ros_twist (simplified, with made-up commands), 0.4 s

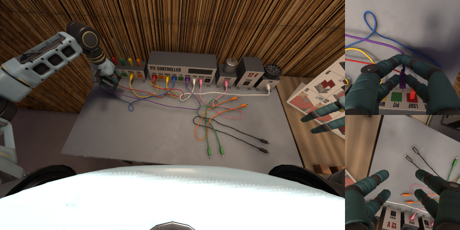R 260 -422 213, 0 0 -100, -30 96 0, 40, tips 18 -28 131, 19 28 131, -19 28 131, -19 -29 131. L 505 274 84, -3 0 -100, 1 100 0, 0, tips 18 4 130, 19 -5 132, -19 -10 130, -19 11 130. Base. Head 0 63. Camera 115 -1 543, 45 0 -89, 0 -100 0

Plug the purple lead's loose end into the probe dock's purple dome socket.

right_twist: {linear: {x: 0.000, y: 0.001, z: 0.000}, angular: {x: 0.00, y: 0.00, z: 0.00}}
right_gripper: {position: 0.040}
right_thumb: {thumb_x: 0.000, thumb_y: 0.000, thumb_z: 0.000}
right_index: {index_x: 0.000, index_y: 0.000, index_z: 0.000}
right_middle: {middle_x: 0.000, middle_y: 0.000, middle_z: 0.000}
right_ring: {ring_x: 0.000, ring_y: 0.000, ring_z: 0.000}
left_twist: {linear: {x: 0.096, y: 0.145, z: -0.068}, angular: {x: -0.02, y: -0.04, z: -0.15}}
left_gripper: {position: 0.000}
left_thumb: {thumb_x: 0.000, thumb_y: 0.000, thumb_z: 0.000}
left_index: {index_x: 0.000, index_y: 0.000, index_z: 0.000}
left_middle: {middle_x: 0.000, middle_y: 0.000, middle_z: 0.000}
left_ring: {ring_x: 0.000, ring_y: 0.000, ring_z: 0.000}
cmd_vel: {linear: {x: 0.000, y: 0.000}, angular: {z: 0.000}}
head: {pan: 0.00, tilt: 0.00}
